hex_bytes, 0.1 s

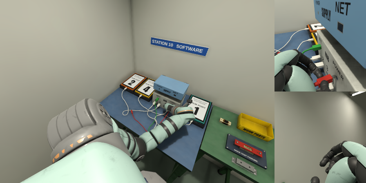R 503 414 -1, 44 53 72, 86 -48 -17, 14, tips 14 21 91, 14 58 91, 5 36 63. L 201 594 477, 34 77 54, 86 -3 -50, 2, tips 17 -28 91, 16 -47 91, 6 -38 53. Base. Head 55 42. Camera 672, -2 68 73, 100 4 0

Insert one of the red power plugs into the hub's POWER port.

800800800800800800D508008008008008008008008008007F88027F9800800800FFF800800800800800800800800800800800800800800
